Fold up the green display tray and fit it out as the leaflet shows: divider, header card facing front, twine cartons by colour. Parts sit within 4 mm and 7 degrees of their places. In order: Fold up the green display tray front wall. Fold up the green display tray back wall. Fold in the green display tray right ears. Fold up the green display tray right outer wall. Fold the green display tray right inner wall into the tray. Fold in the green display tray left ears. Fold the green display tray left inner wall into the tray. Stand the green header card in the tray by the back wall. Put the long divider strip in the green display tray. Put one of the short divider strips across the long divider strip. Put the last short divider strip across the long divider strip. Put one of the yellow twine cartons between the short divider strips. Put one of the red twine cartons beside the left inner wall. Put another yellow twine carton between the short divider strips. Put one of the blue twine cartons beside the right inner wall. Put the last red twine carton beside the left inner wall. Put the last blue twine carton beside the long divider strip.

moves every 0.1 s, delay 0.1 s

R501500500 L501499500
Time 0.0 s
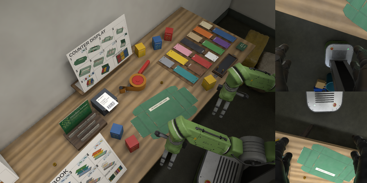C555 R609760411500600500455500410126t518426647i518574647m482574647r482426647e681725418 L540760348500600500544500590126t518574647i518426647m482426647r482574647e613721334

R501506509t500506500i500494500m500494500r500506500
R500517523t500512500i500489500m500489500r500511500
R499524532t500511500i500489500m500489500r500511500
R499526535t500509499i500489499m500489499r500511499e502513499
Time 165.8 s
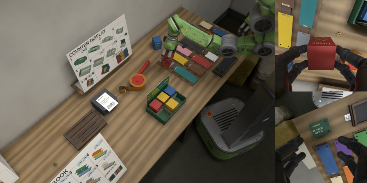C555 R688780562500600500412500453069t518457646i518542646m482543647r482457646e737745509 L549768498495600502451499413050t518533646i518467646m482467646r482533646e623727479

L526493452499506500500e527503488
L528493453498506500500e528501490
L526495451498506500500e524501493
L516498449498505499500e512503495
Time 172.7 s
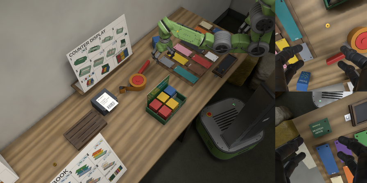C555 R688780562500600500412501453069t518457646i518542646m482543647r482457646e737745509 L540768499502600502409503460075t518546646i518455646m482455646r482545646e612721481

L502507555500507502500
L502507555500507501500
L502508554500506501500
L501509553500504501500
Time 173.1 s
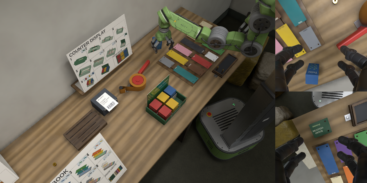C555 R688780562500600500412501453069t518457646i518542646m482543647r482457646e737745509 L540772522501600500405501470075t518546646i518455646m482455646r482545646e608721490

L500511553501503501500
L497513552
L495515552
L493517551
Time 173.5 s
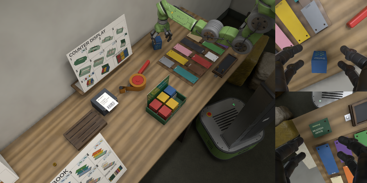C555 R688780562500600500412501453069t518457646i518542646m482543647r482457646e737745509 L539777545501600499403501475075t518546646i518455646m482455646r482545646e602719502

L492517547
L495510528
L499503509
L501499499
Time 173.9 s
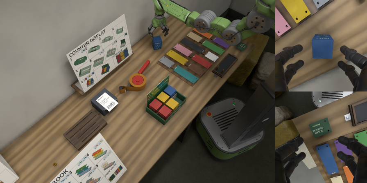C555 R688780563500600500412501453069t518457646i518542646m482543647r482457646e737745509 L536784564501600499403501475075t518546646i518455646m482455646r482545646e595715514

hold
L500500498t500496500i500503500m500503500r500497500
L499513498500500501500i500505500m500505500r500495500
L499524497t500491500i500512500m500512500r500487500
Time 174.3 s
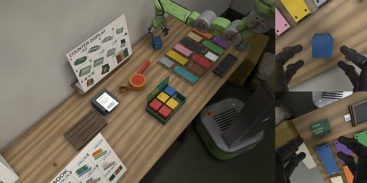C555 R688780562500600500412500453069t518457646i518542646m482543647r482457646e737745509 L536784563500600500403500475075t518545646i518455646m482455646r482545646e595715514

L500526496500500501500t500498500i500503500m500504500r500496500
L500520498t500501500i500499500m500499500r500502500
L501511499
hold
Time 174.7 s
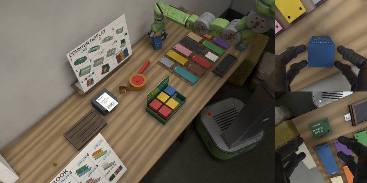C555 R688780562500600500412500453069t518457646i518542646m482543647r482457646e737745509 L536795563500600500403500475065t518541646i518460646m482461646r482539646e595719514

hold
Lt500497500i500503500m500503500r500497500
Lt500491500i500509500m500509500r500491500
Lt500488500i500512500m500512500r500488500
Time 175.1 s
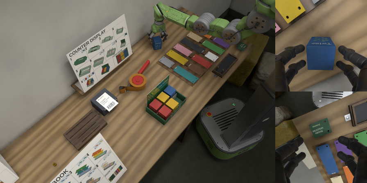C555 R688780562500600500412500453069t518457646i518542646m482543647r482457646e737745509 L536795563499600500403499475065t518541646i518460646m482460646r482541646e595719514

Lt500498500i500503500m500503500r500497500
Lt500496499i500508499m500508499r500492499
Lt500491498i500515497m500515497r500485497
Lt500486497i500520495m500520495r500480495
Lr500481496
Li500518496m500518496
hold
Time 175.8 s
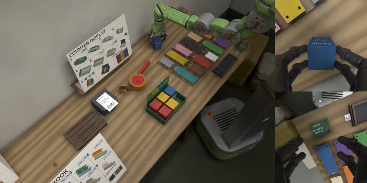C555 R688780562500600500412500453069t518457646i518542646m482543647r482457646e737745509 L536795563499600500403499475050t518534646i518468646m482468646r482534646e595719514

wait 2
L501495499
L501477499
L502457497
L504448490
L507452480
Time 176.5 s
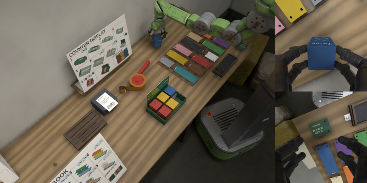C555 R688780562500600500412501453069t518457646i518542646m482543647r482457646e737745509 L536784562499600501403499475050t518534646i518468646m482468646r482534646e597716512

L511465467
L513479456
L515490450
L516495448
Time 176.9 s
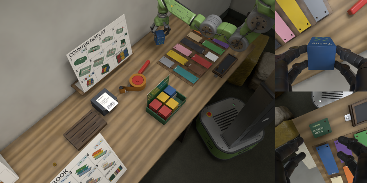C555 R688780562500600500412500453069t518457646i518542646m482543647r482457646e737745509 L539771550498600501403498475050t518534646i518468646m482468646r482534646e602716504

L516498447
L516498447
L516498447
L516498447499499499500
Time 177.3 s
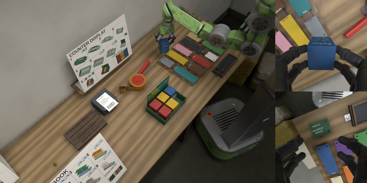C555 R688780562500600500412500453069t518457646i518542646m482543647r482457646e737745509 L545770529498600501403499475050t518534646i518468646m482468646r482533646e613721491

L516498447499496499500e523510477
L516498447499493499500e521513480
L516498447499491499500e521511482
L515497448499491499500e521506484
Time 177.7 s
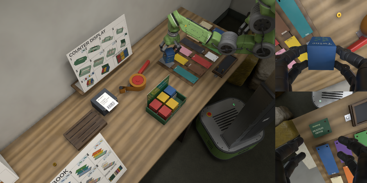C555 R688780562500600500412501453069t518457646i518542646m482543647r482457646e737745509 L552769507498600501405499470050t518534646i518468646m482468646r482533646e623725481

Re500499500 L516498447499491499500e520508486
L516498447499491499500e519506488
L516498447499491500500e518503491
L516498447499491500500e516501493
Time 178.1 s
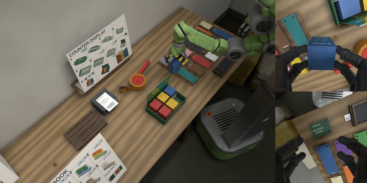C555 R688780562500600500412500453069t518457646i518542646m482543647r482457646e737745509 L558768485499600501410499457050t518534646i518468646m482468646r482533646e632728475

L516498448500491499500e513501494
L516498448500491499500
L516498447499491499500
L516498447499491500500
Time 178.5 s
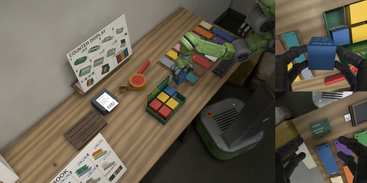C555 R688780562500600500412500453069t518457646i518542646m482543647r482457646e737745509 L564768464499600501416500446050t518534646i518468646m482468646r482533646e638729472

L516498448499491500500
L515499450499491499500
L508502461499491499500
L498506477499491500500
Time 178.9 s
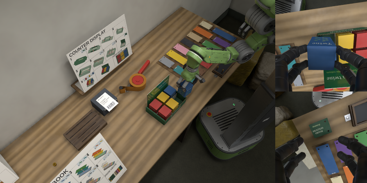C555 R688780562500600500412500453069t518457646i518542646m482543647r482457646e737745509 L570767442499600501424500436050t518534646i518468646m482468646r482533646e638728470

L482511501499491500500
L472513519499492500500
L479508519499495500500
hold
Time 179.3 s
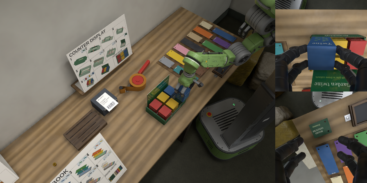C555 R688780562500600500412500453069t518457646i518542646m482543647r482457646e737745509 L564771440499600500432500426050t518534646i518468646m482468646r482533646e633730468

L500499502
hold
hold
hold
